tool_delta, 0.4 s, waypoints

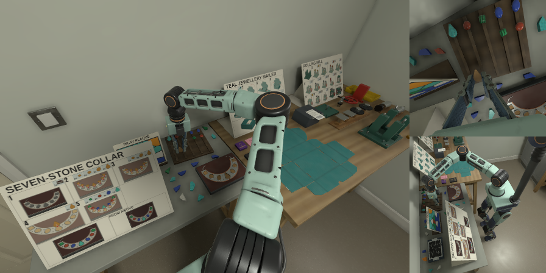R -118 628 589, -3 100 1, 95 2 32, 22. Base. Head -29 43. Camera 1557, 0 68 73, 100 0 0

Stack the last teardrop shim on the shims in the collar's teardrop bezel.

R427560498499499493499 B500500500
